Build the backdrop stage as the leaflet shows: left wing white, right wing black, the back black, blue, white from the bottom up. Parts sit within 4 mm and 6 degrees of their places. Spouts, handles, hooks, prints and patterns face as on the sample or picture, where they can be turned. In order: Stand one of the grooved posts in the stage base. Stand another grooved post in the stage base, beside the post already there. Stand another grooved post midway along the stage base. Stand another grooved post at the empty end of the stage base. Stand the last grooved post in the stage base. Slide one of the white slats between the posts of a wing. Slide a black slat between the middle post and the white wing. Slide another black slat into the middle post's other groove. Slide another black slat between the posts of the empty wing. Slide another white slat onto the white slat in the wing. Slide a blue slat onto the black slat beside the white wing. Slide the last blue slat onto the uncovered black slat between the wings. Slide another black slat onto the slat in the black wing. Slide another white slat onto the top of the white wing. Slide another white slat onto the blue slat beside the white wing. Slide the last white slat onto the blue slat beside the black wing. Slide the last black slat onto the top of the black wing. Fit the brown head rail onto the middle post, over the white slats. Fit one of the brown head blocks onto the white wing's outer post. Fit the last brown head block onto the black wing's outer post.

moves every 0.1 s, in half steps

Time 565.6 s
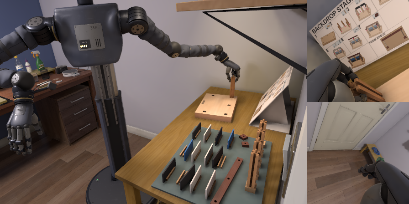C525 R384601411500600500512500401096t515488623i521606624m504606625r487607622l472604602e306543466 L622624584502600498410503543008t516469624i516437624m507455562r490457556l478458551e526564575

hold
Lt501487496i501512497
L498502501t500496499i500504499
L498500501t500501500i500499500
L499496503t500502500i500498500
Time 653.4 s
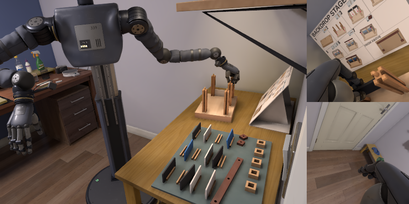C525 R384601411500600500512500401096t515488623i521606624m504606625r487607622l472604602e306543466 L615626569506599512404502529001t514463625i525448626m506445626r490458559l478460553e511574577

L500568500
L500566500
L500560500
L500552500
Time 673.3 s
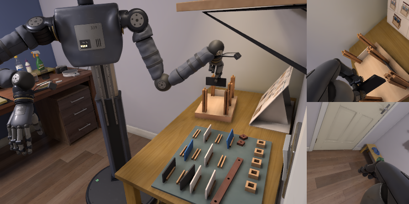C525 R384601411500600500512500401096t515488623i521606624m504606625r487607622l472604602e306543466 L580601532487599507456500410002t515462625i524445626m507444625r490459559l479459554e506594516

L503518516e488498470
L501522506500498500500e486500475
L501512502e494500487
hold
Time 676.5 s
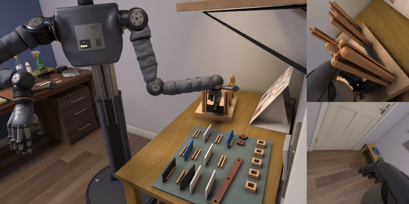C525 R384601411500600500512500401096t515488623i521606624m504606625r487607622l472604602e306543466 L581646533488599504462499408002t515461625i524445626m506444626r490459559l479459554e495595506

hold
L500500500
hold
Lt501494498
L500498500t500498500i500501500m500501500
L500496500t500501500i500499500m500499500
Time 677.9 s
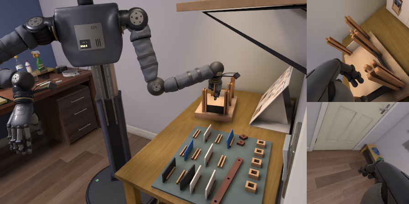C525 R384601411500600500512500401096t515488623i521606624m504606625r487607622l472604602e306543466 L581625533489599504462499408025t515473624i524433625m506433625r490459563l478461557e497594504

L500402500r500500502
L499416494500502500500l500500502
L496444482500504500500
L490468469501508502500m500501500r500501501
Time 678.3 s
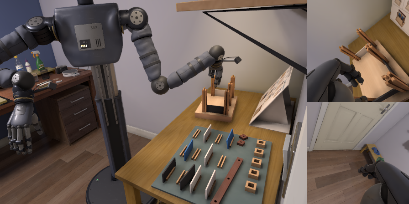C525 R384601411500600500512500401096t515488623i521606624m504606625r487607622l472604602e306543466 L580607532489599504461499408026t515474624i524433625m506433625r490459565l478461559e502592501

L484488452501518502500
L480502434500526500500r500501501
L475514419500532500500
L471522405500536500500e440508490
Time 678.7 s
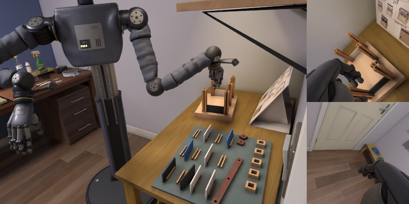C525 R384601411500600500512500401096t515488623i521606624m504606625r487607622l472604602e306543466 L576607518489599506445499417025t515474624i524433625m506433625r490460566l478461560e494592498

L470526399500538500500e442508498
L470526399500538500500e456514523
L471526401500536500500e476518547
L469528402500536500500e490516553
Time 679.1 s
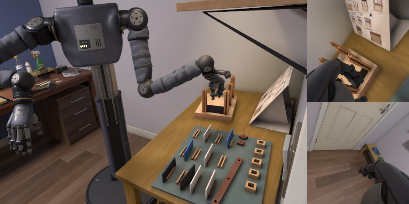C525 R384601411500600500512500401096t515488623i521606624m504606625r487607622l472604602e306543466 L570612496492599510424500435025t515474624i524433625m506434625r490460566l478461560e485595502

L469530402498536501500e491510533
L470528399498536501500e499506522
L470528397500536500500e499504512
L469528400500538500500
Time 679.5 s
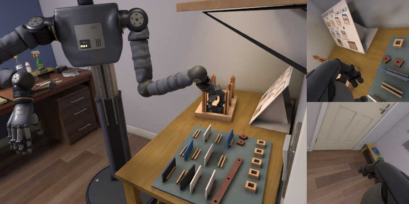C525 R384601411500600500512500401096t515488623i521606624m504606625r487607622l472604602e306543466 L563619474495599513409501458025t515474624i524433625m506434625r490460566l478461560e484597508

L469528402498538501500
L471526401498536501500e507498492
L471528401500536500500e536498505
L472528403500538500500e554498512
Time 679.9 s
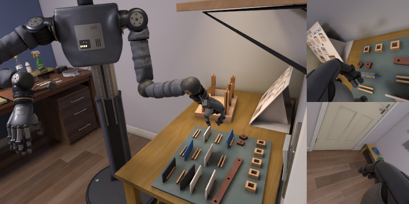C525 R384601411500600500512500401096t515488623i521606624m504606625r487607622l472604602e306543466 L556625453499599514401501485025t515474624i524433625m506434625r490460566l478461560e486596506

L472530403500538500500e562492506
L472530403498536501500e566486495
L472530403498536501500e554484479
L472530403500536500500e529484462
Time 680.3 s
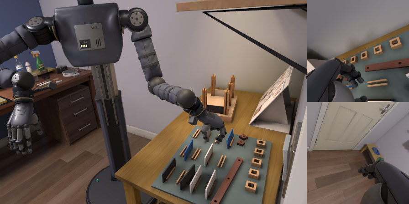C525 R384601411500600500512500401096t515488623i521606624m504606625r487607622l472604602e306543466 L550631431502599514401500513025t515474624i524433625m506434625r490460566l478461560e499594504

L471530401500536500500e518480454
L471528401498538501500e517476452
L475526410498534501500e517474452
L479522422498530501500e512476455
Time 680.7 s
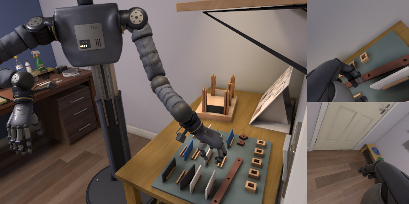C525 R384601411500600500512500401096t515488623i521606624m504606625r487607622l472604602e306543466 L544638411506599514408500539025t515474624i524433625m506434625r490460566l478461560e502589494

L487516444498526501500
L494510468498520501500
L493510477497510499500
L493512475
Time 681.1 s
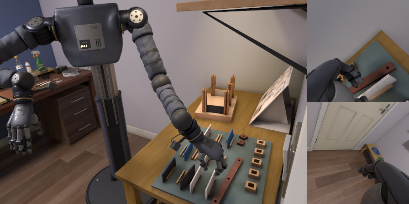C525 R384601411500600500512500401096t515488623i521606624m504606625r487607622l472604602e306543466 L541641402508599513415500552025t515474624i524433625m506434625r490460566l478461560e503586488

L496508482500500500500
hold
L500500500
hold
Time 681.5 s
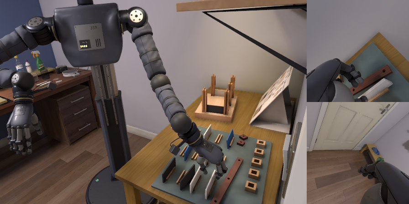C525 R384601411500600500512500401096t515488623i521606624m504606625r487607622l472604602e306543466 L541642399508599513415500552025t515474624i524433625m506434625r490460566l478461560e502585486

hold
hold
L498514501t500496500i500504500m500504500
L498528501
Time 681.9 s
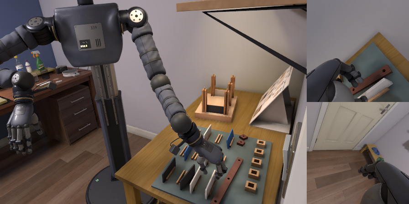C525 R384601411500600500512500401096t515488623i521606624m504606625r487607622l472604602e306543466 L541643399508599513415500552024t515473624i524434625m506434625r490460566l478461560e502585486

L498538501t500496500i500504500m500504500
L500540500t500496500i500504500m500504500
L500534500t500496500i500504500m500504500
L500522500t500496500i500504500m500504500
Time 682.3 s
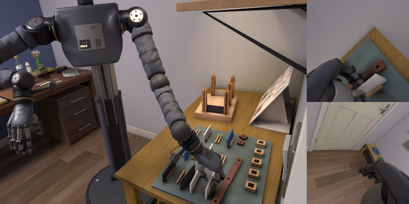C525 R384601411500600500512500401096t515488623i521606624m504606625r487607622l472604602e306543466 L540652399508599513415500552013t516468624i524439625m506440625r490460566l478461560e501584484

L500510500t499496500i499504500m500504500
Lt499496500i499504500m500504500
L500500500t500496500i500505500m500505500
Lt500496500i500505500m500505500
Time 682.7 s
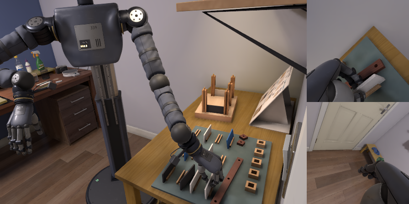C525 R384601411500600500512500401096t515488623i521606624m504606625r487607622l472604602e306543466 L540653399508599513415500552004t515464624i524444625m506444625r490460566l478461560e501584483

Lt500501500m501500500
Lt501495498i499501499m500501499r500500499l500500499
L500498500t501493497m500502498r500500497l501500497
L500480500t501492498i499502499m500503499
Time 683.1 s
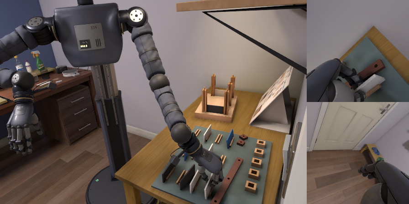C525 R384601411500600500512500401096t515488623i521606624m504606625r487607622l472604602e306543466 L540653399508599513415500552003t515463624i524445625m506445625r490460565l478461559e501584483

L501458502r500500497l501499497
L505432515t500495499i500504499r500500497
L512416530500498500500m499504498l500499498
L519418551500496500500
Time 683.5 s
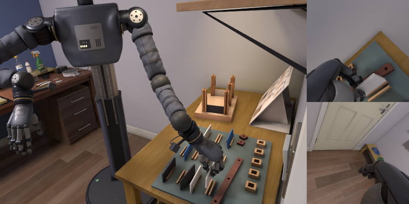C525 R384601411500600500512500401096t515488623i521606624m504606625r487607622l472604602e306543466 L542639402508599512414501552002t515462624i524445626m507445626r490460561l479460555e503586489

L524432566501492502500r500499498l500499498
L528450573501482502500
L528464575500472500500
L533470584502468499500
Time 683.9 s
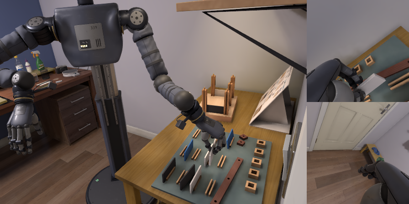C525 R384601411500600500512500401096t515488623i521606624m504606625r487607622l472604602e306543466 L547627417506599512409500541002t515463624i524445626m506445625r490459559l478459554e505590500

L535470594503468501500e513510551
L538470599503470501500
L539472601500472500500
L539474603500474500500
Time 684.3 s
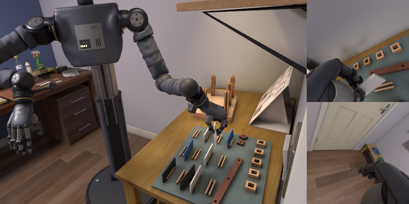C525 R384601411500600500512500401096t515488623i521606624m504606625r487607622l472604602e306543466 L555621438503599514402500519002t515463624i524445626m506445625r490459559l478459554e508593512

L537474602502474499500
L537474602502472499500
L537476602502472499500
L539476601503472501500e509498551
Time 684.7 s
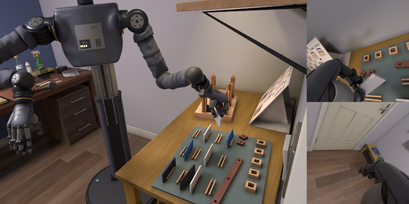C525 R384601411500600500512500401096t515488623i521606624m504606625r487607622l472604602e306543466 L563615460500599514400500499002t515463624i524445626m506445625r490459559l478459554e508594524

L539476601501472502500e510496550
L539474601500472500500
L537476602502472499500
L537476602502472499500
